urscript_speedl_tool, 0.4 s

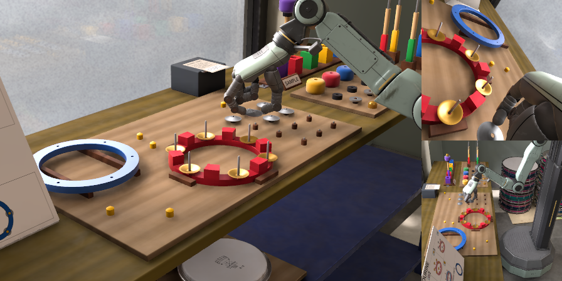R 102 475 1249, 0 100 0, -100 0 -10, 19, tips 22 29 129, 23 82 131, 8 53 79, -13 50 71. Camera 1320, 0 40 92, 100 -1 0

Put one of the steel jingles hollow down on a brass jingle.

speedl(in_tool([0.129, 0.041, -0.020, -0.01, -0.01, -0.36]), a=5)
rq_move(246)
set_thumb([0.000, 0.000, 0.000])
set_index([0.000, 0.000, 0.000])
set_middle([0.000, 0.003, -0.003])
set_ring([0.000, 0.000, 0.000])
